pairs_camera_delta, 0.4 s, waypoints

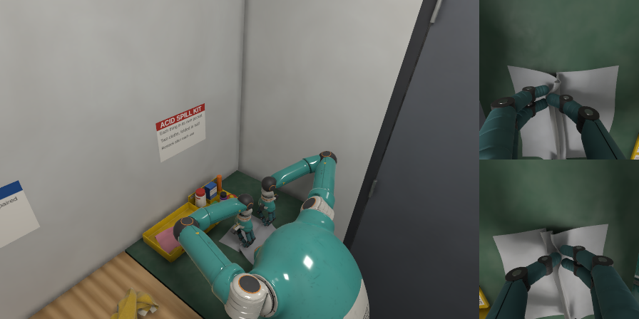R 128 310 1486, -3 84 54, 74 38 -55, 0, tips 0 -6 143, 12 10 146, -12 10 146. L 15 378 1374, -4 84 54, -74 -38 55, 0, tips 0 -10 140, 12 -23 145, -12 -23 145. Base. Camera 1117, 3 -84 -55

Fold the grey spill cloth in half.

R: position x=+3 y=-46 z=-30 thumb thumb_x=+0 thumb_y=+9 thumb_z=-4 index index_x=+0 index_y=-7 index_z=-3 middle middle_x=+0 middle_y=-8 middle_z=-3 | L: position x=+2 y=-46 z=-30 thumb thumb_x=+0 thumb_y=-1 thumb_z=+0 index index_x=+0 index_y=+2 index_z=+0 middle middle_x=+0 middle_y=+2 middle_z=+0 | base forward=+0 left=+0 turn_left=+0.0
